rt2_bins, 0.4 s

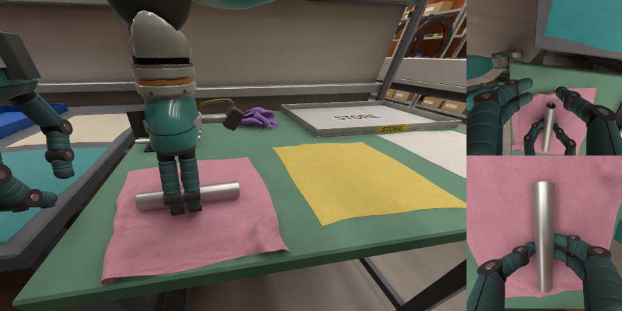R 395 28 17, -1 0 -100, -100 -7 1, 21, tips 0 -19 145, 12 20 147, -12 19 146. L 368 169 82, -1 0 -100, 100 6 -1, 32, tips 0 25 146, 12 -24 147, -12 -24 147. Base. Head -9 31. Camera 197 -13 201, 84 -13 -52, -15 -99 0

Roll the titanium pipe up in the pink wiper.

0 128 128 128 128 128 128 187 128 121 129 128 134 129 128 133 129 128 128 128 128 128 128 190 128 128 128 128 128 128 128 128 128 128 128 128 128 128
